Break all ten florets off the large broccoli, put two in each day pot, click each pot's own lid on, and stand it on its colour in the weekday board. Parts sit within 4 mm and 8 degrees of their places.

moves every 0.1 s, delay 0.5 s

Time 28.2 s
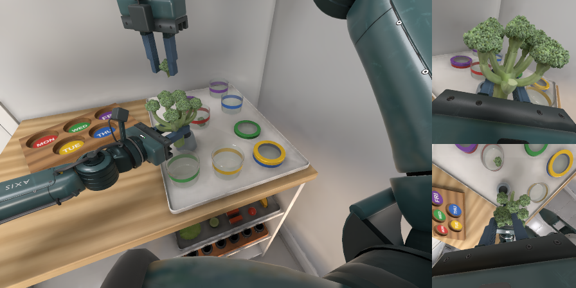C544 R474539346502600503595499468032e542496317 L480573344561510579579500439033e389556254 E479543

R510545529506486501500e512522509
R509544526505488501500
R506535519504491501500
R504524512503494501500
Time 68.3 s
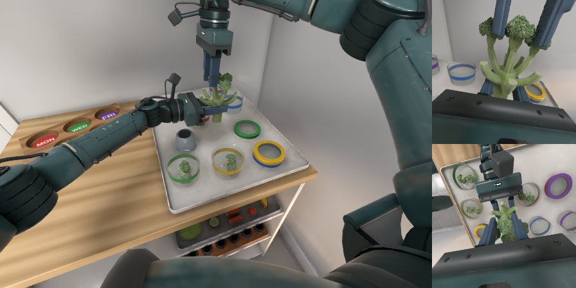C544 R497553365493600496459501591032e562511325 L508573370592510538538500407033e428559280 E479543

R511492525499525505500
R512500527500526506500
R512503527500527506500
R512509527501527506500
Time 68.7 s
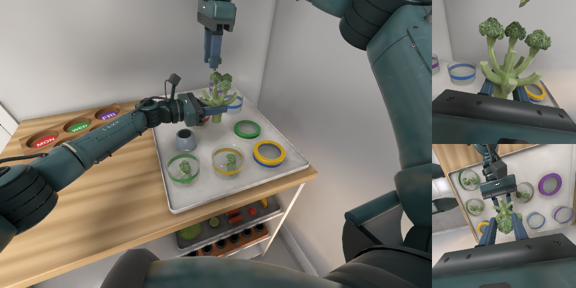C544 R498541366492600496463501593032e560507324 L508574370592510538538500408033e428559280 E479543

R511516527501527505500
R512525527502526505500
R512532527503527505500
R513539527504527505500e519513503
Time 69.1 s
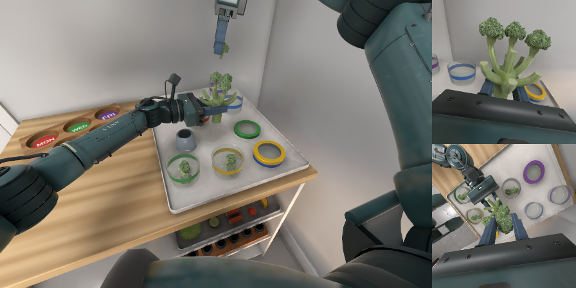C544 R502536377482598499500501600032e558506323 L508574370592510538538500408033e428559280 E479543

R513542528504526504500
R514544528505526504500
R514544528505526504500
R514543527505526504500
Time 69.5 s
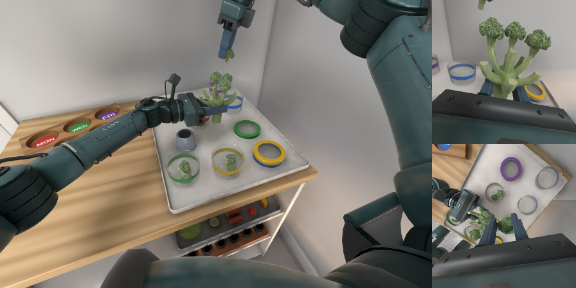C544 R507544389477597509538500593032e562510325 L508574370592510538538500407033e428559280 E479543

R513539524504524504500
R510531519503519503500
R507521513503513502500
R503510506
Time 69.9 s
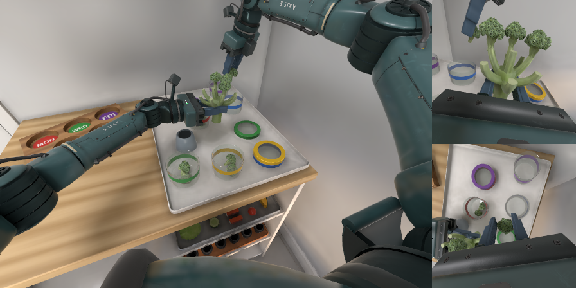C544 R512562400477594524570499571032e568517326 L508574370592510538538500408033e428559280 E479543

R501503502500502500500
hold
hold
hold
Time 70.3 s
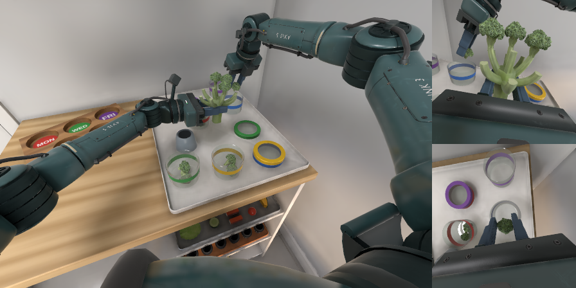C544 R517577410481592535588500547032e569524327 L508574369592510538538500408033e428559280 E479543

R496510502
R491521505501500499500
R492529504
R497530502
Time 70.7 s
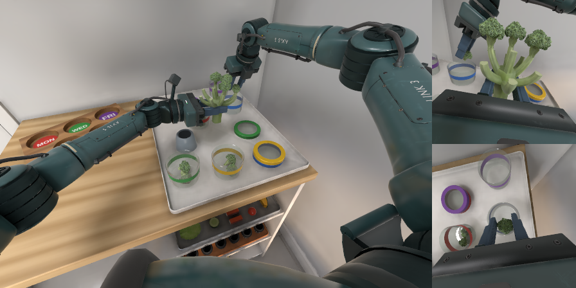C544 R517578411482591536590500544032e568525328 L508574370592510538538500407033e428559280 E479543

R500528500
R500523500
R500513500
hold
hold
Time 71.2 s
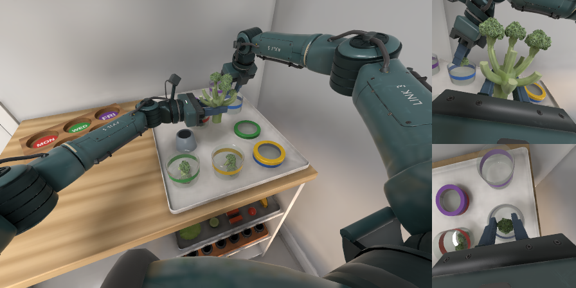C544 R515585412483591537590499544032e565529329 L508574369592510538538500408033e428559280 E479543

hold
hold
R500500499500500500510
hold
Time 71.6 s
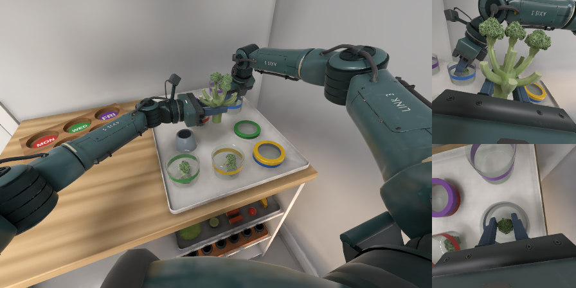C544 R514594412483591537590499544032e564533329 L508574370592510538538500407033e428559280 E479543

R500500500
hold
R500498500
R500487500
R500473499500499500500
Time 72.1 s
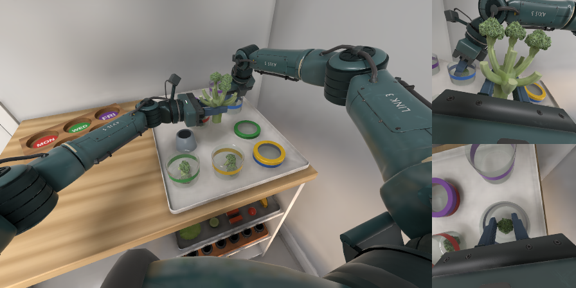C544 R514595412483591537590499544033e564533329 L508574370592510538538500407033e428559280 E479543

R498460493499493499500
R498455486497486498500
R497456481496479497500
R496462477496475497500
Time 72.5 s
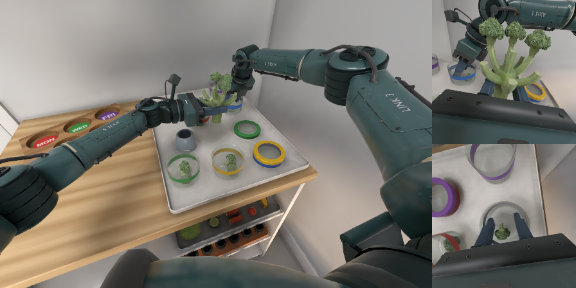C544 R514595412483591537590499544042e564533329 L508574370592510538538500407033e428559280 E479543

R496466475496473496500
R497467474495473496500
R497467474495473495500
R497467475496473495500e495483496
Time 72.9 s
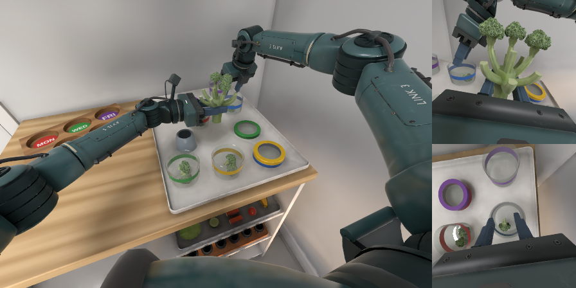C544 R514580409481592534585499552042e567527328 L508574370592510538538500407033e428559280 E479543

R498468475497473495500
R499469475497473495500
R498471475497474494500
R498473476498474494500
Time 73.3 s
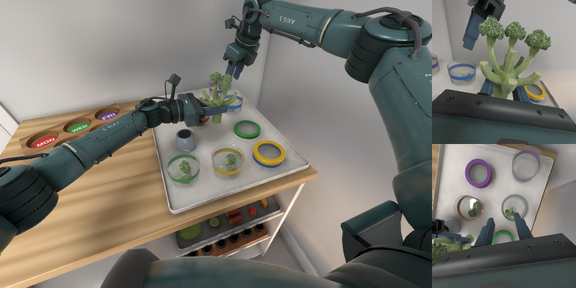C544 R513565399476595520560498580042e569521327 L508574370592510538538500407033e428559280 E479543

R498481476499473494500
R500489477500473494500
R500496478501474494500
R500499479501476495500
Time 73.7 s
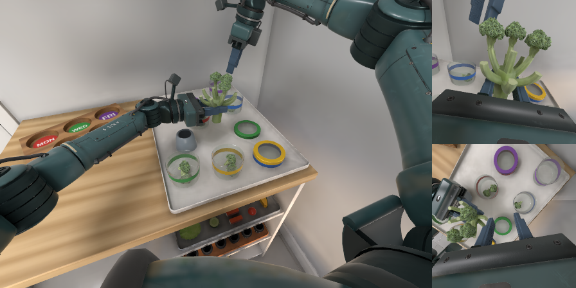C544 R513552389478597507526499597042e568514325 L508574370592510538538500407033e428559280 E479543

R500501483500481496500
R500501489500487497500
R499500495
R499500498500498500500
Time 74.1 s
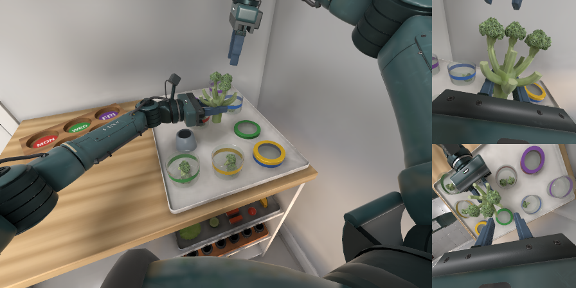C544 R512543379486599498487500599042e566510324 L508574370592510538538500407033e428559280 E479543

hold
hold
hold
R499509499
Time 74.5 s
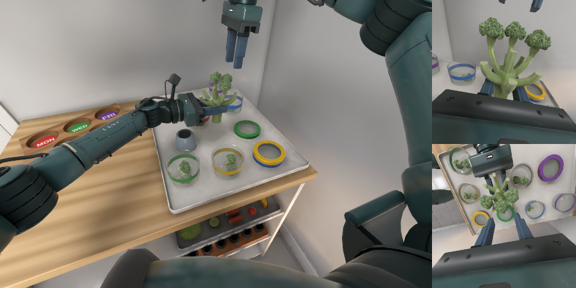C544 R513543372492600496462501593042e568509323 L508574370592510538538500407033e428559280 E479543

R499517498500501499500
R499521499
R499519499
R499517499
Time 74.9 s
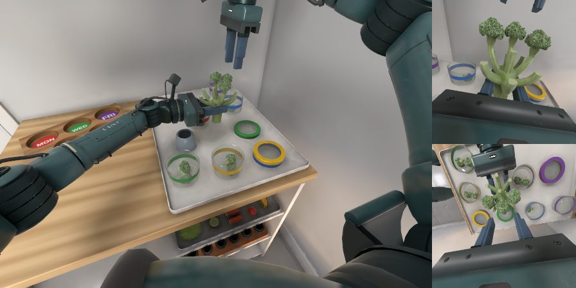C544 R512543372493600496459501591042e568509323 L508574370592510538538500407033e428559280 E479543

R499515499e502502501
R499509500
hold
hold
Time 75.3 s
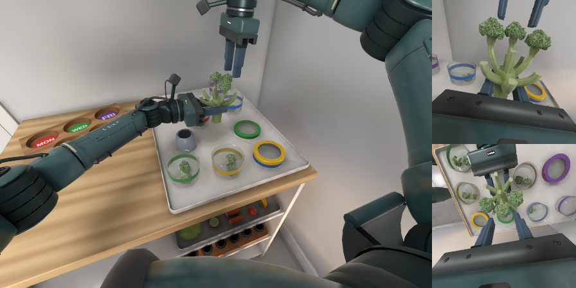C544 R512550371494600496460501591042e570511324 L508574370592510538538500407033e428559280 E479543

R500500500499500500479
hold
R500500499500500500500
hold
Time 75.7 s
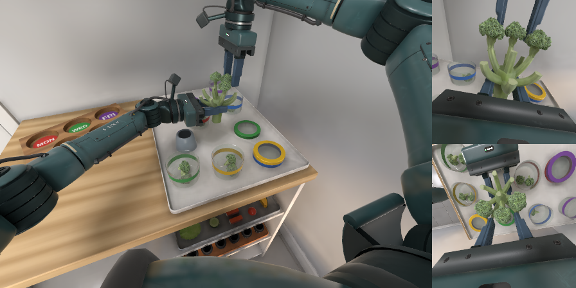C544 R512555371494600496460501591042e571513324 L508574370592510538538500407033e428559280 E479543

hold
hold
hold
R500500500
hold
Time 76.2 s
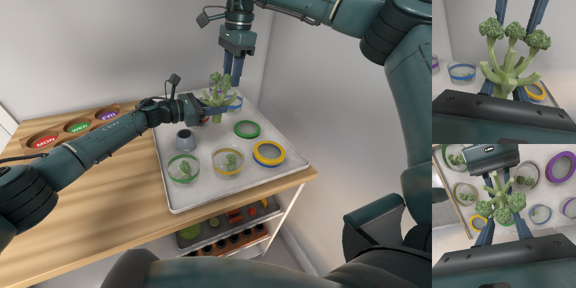C544 R512555371494600495460502591042e571513324 L508574370592510538538500407033e428559280 E479543

hold
R501494500
R501487500
R501476500
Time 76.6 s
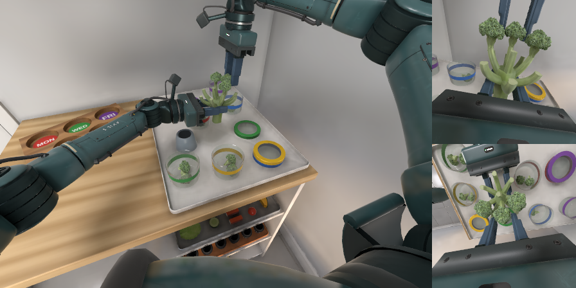C544 R512555371494600496460501592031e571513324 L508574369592510538538500407033e428559280 E479543

R500466501500501501500
R500467506499508502500
R501472513499515503500
R501484519499522504500
R501496522499525505500
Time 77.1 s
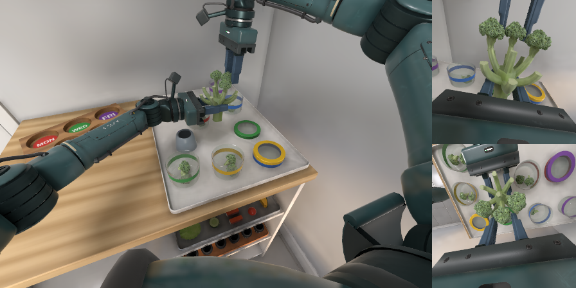C544 R512552371494600496460501592031e570512324 L508573370592510538538500407033e428559280 E479543

R502507523500526506500
R502514523500527506500
R502522523501527505500
R502529524502527505500
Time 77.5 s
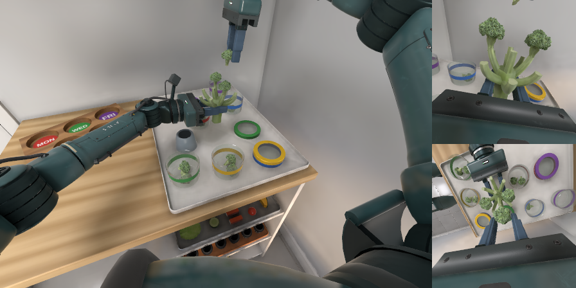C544 R512539374490599496473501596031e566508323 L508574370592510538538500408033e428559280 E479543

R503532524503526505500
R503532524504526505500
R503532524504526505500
R503533524504526505500
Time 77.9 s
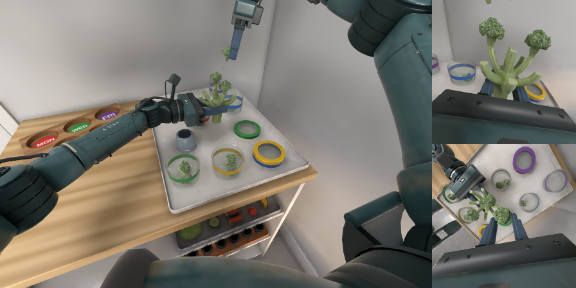C544 R512543384481598501511501599031e564510324 L508574370592510538538500408033e428559280 E479543

R504533524505526504500e504510502
R504532524505526504500e501509502
R504530523505526504500
R504529521504524504500
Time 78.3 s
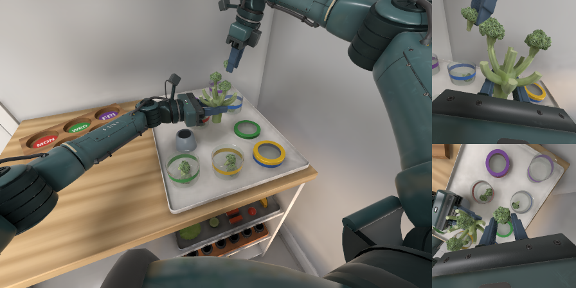C544 R513556394477596513547499588031e568515326 L508574370592510538538500407033e428559280 E479543

R503523516503519503500
R502516511502513502500
R502507506
R501503502501502500500
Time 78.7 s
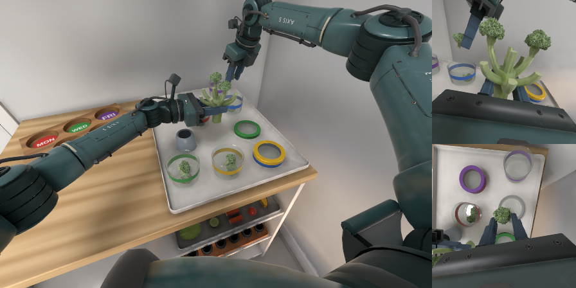C544 R514568403478594526573498568031e569520327 L508574370592510538538500407033e428559280 E479543

R500500500
hold
hold
hold
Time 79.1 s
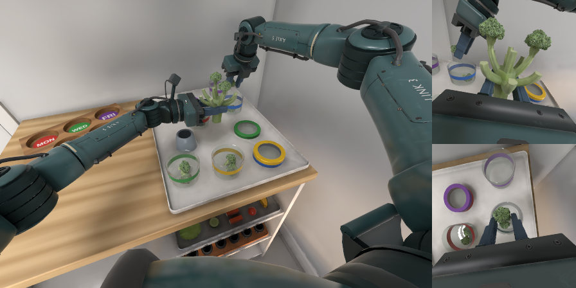C544 R515578410482592536590500544031e567524328 L508574370592510538538500408033e428559280 E479543

R499509502
R498520505500500501500
R498528504
R499528501
R500525500
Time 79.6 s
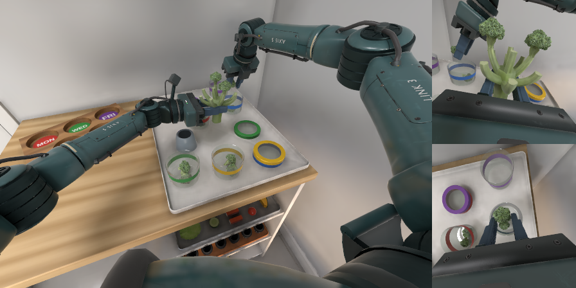C544 R515578410483591537590499543031e567525328 L508574370592510538538500407033e428559280 E479543

R500520500
R500512500
hold
hold
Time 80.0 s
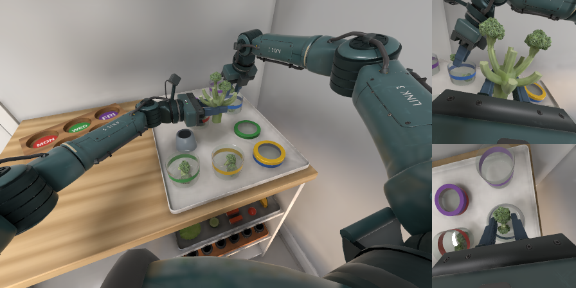C544 R515586412482591537590500544031e565528328 L508574369592510538538500407033e428559280 E479543

hold
R500500500500500500511
hold
hold
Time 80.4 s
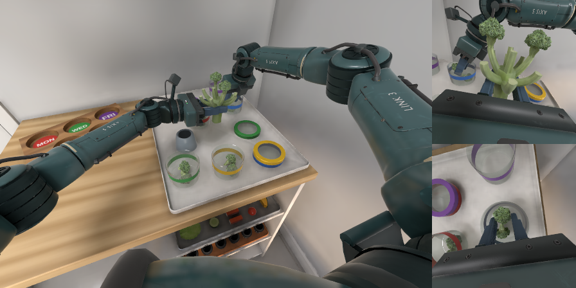C544 R515593412482591537590500544031e565532329 L508574369592510538538500407033e428559280 E479543

hold
R500492500
R500479500
R500464495498504500500
R499456487496511500500
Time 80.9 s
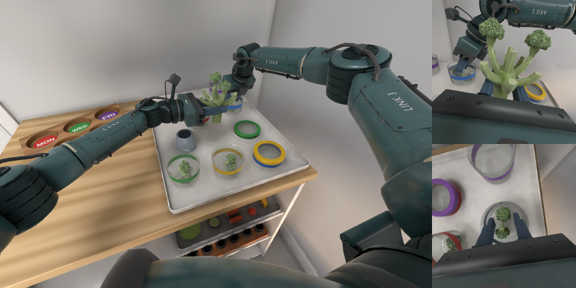C544 R515593412482591537590500544042e565532329 L508574370592510538538500407033e428559280 E479543

R499456479493519500500
R498462474492524499500
R498467471491527499500e495472494
R498468470490528499500
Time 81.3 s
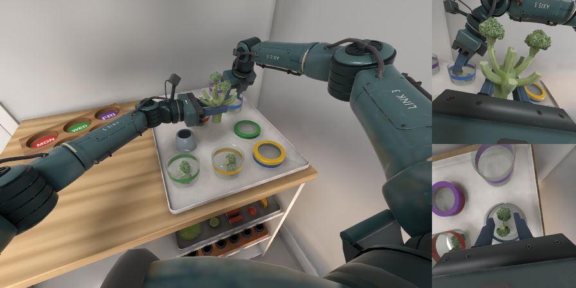C544 R515588412482591537590500543042e565531329 L508574370592510538538500407033e428559280 E479543

R498468469490528500500
R497468469490527500500
R497468470490527500500
R497468470490527501500
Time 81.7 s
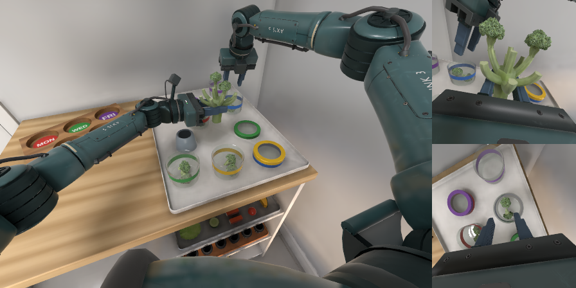C544 R514571403493594532599502516042e566520327 L508574370592510538538500407033e428559280 E479543

R496470469491528502500
R496472469492528504500
R495479470492527505500
R495488470492527506500
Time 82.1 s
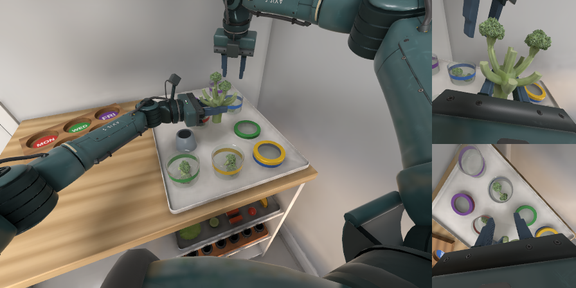C544 R514558390503598520597501476042e564510324 L508574370592510538538500407033e428559280 E479543

R495496471493527506500e516493493
R495498472494527507500
R496499476495523506500
R496500482496517504500
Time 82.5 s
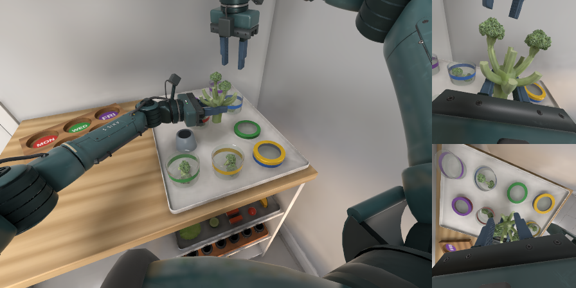C544 R513545378505600507580500440042e563504322 L508574370592510538538500407033e428559280 E479543

R497500489498510503500
R499500495499505501500
hold
hold
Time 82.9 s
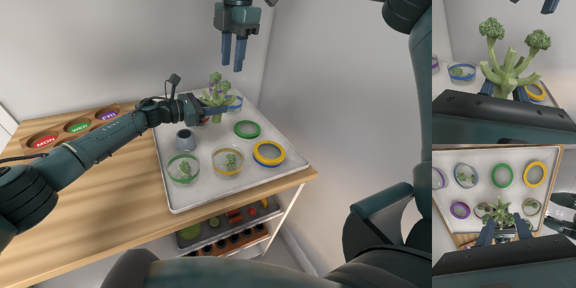C544 R511544367498600498556500417042e569501319 L508574370592510538538500407033e428559280 E479543

hold
hold
R499500492
R499500483
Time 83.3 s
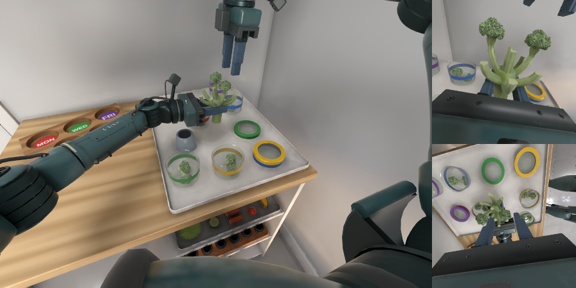C544 R511544362493600496540499408042e573500318 L508574370592510538538500407033e428559280 E479543

R499499481
R500499484
R500500491
hold
R500500500
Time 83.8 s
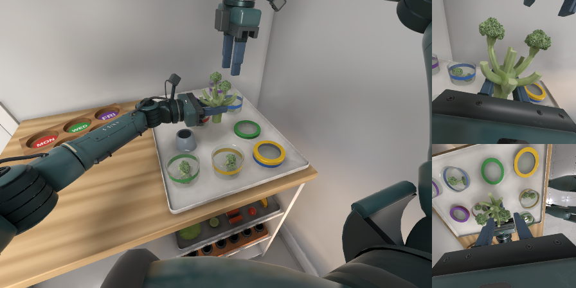C544 R511544361494600496540499409042e573500318 L508574370592510538538500407033e428559280 E479543

hold
B499500500
B490500500
B476500500
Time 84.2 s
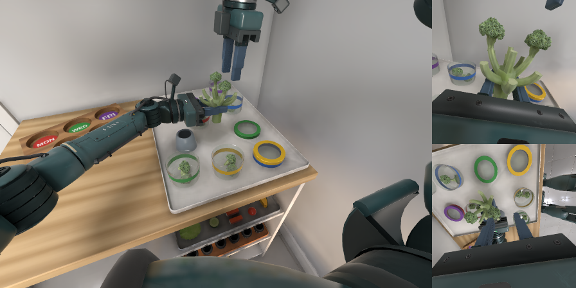C544 R510544354494600496540499409042e577499316 L508574370592510538538500407033e428559280 E479543

B466500500
B467500500
B479500500
B493499504
B500496514
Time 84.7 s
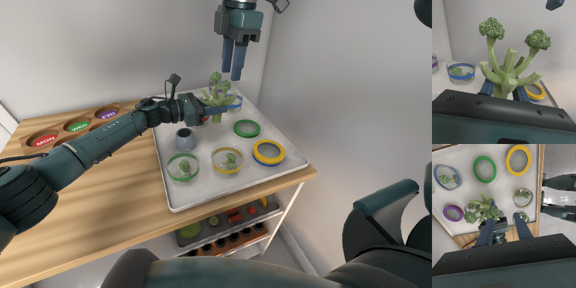C544 R511544354494600495540498409042e577499317 L508574369592510538538499407033e428559281 E479543

B500492527
B498489539
B496486551
B495484561
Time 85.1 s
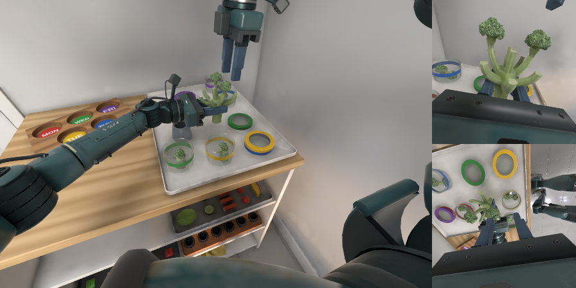C543 R510544354493600496540499409042e576499317 L508573370592510538538500408033e427559281 E479543

B494481569
B493480574
B493479578
B494478580
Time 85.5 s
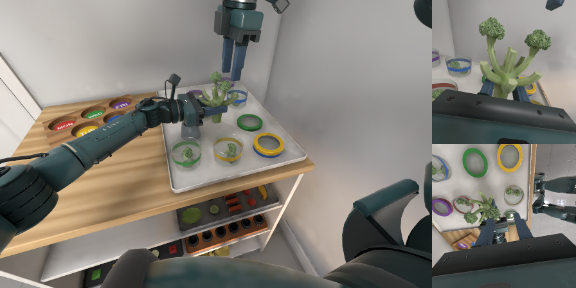C543 R510544354493600496540499409042e578499315 L508574370592510538538500407033e428559282 E479543

B494478580
B494479577
B494481572
B495483564
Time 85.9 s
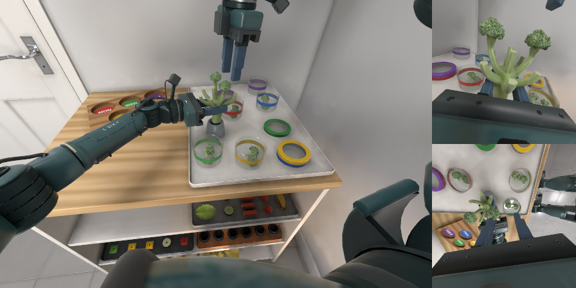C544 R510544354494600496540499409042e578499314 L508574370592510538538500408033e428559282 E479543

B496485555
B497488544
B497491533
B498495520
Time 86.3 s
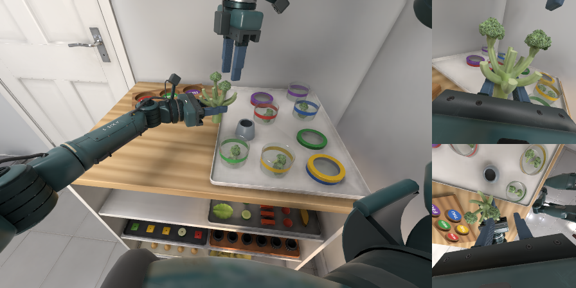C544 R510544354494600496540499409042e578499314 L508574370592510538538500407033e428559282 E479543

hold
B501499500
B502498499
hold
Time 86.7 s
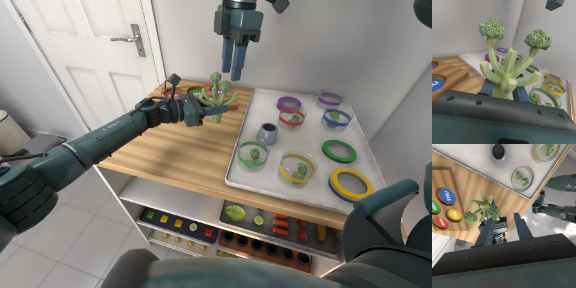C544 R510544354494600496540499409042e577499315 L508574369592510538538500407033e428559281 E479543

R500500500
B501500500
hold
B501499500
